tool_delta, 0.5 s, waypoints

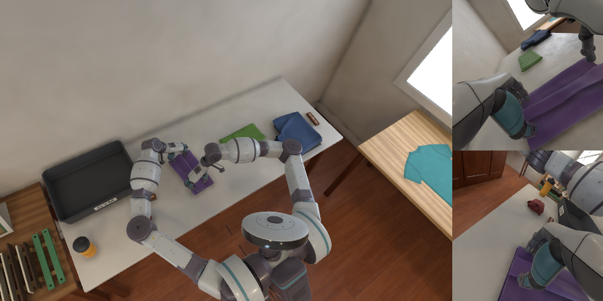R -37 1490 728, 7 100 3, -85 7 -52, 55, tips 21 20 153, 29 96 154, 6 96 154. L -164 1492 903, 9 99 7, -81 11 -58, 56, tips 21 -20 154, 30 -96 155, 6 -96 155. Base. Camera 1546, 7 84 54, 100 -8 0

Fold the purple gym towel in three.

R501507498515499500499t500500500i500500500m500501500 L500505501514500500500t500500500i500500500m500501500 B500500500
